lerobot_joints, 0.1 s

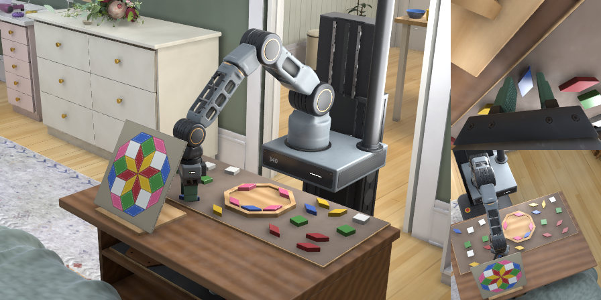R joints 6 44 90 1 45 28, 569 -37 30, 1 -1 -100, -57 -82 0, 37. Torso joints 440. Camera 1816 1235 861, -69 -63 -36, -68 74 1
{"j1.pos": 6.1, "j2.pos": 44.2, "j3.pos": 89.9, "j4.pos": 1.0, "j5.pos": 45.5, "j6.pos": 28.0, "grip.pos": 39, "t1.pos": 440.2}

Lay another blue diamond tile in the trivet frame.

{"j1.pos": 6.1, "j2.pos": 44.2, "j3.pos": 89.9, "j4.pos": 1.0, "j5.pos": 45.5, "j6.pos": 28.0, "grip.pos": 19, "t1.pos": 440.2}
